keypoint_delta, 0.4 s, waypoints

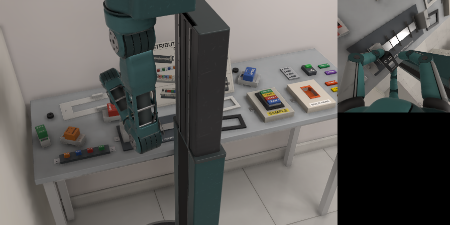R -145 1026 1252, 52 84 16, 66 -27 -71, 42, tips 0 -34 152, 18 11 149, -29 17 152. Base. Camera 1159, -1 64 77, 100 2 0

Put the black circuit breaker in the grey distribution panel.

R494504498515494491494501512t500509498i500499500m511494497 B500500500
